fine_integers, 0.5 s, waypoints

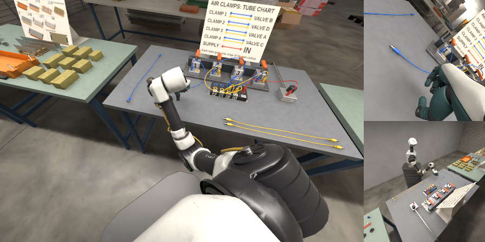R 479 -345 60, 1 -15 -99, 73 -68 11, 13, tips 17 27 107, 17 67 108, 6 43 74, -10 40 66, -21 39 59. Base. Camera 101 -48 504, 43 -38 -82, -59 -80 6
47913,-34505,5993,27509,11855,-821,1287,1682,2722,10668,1742,6670,10758,630,4349,7447,-1001,4007,6624,-2129,3884,5925,0,0,0

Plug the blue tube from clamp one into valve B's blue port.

57951,-33784,4648,29469,12412,5911,1305,1683,2715,10668,1740,6676,10752,629,4350,7458,-1006,4045,6656,-2103,3886,5925,-4,2,9
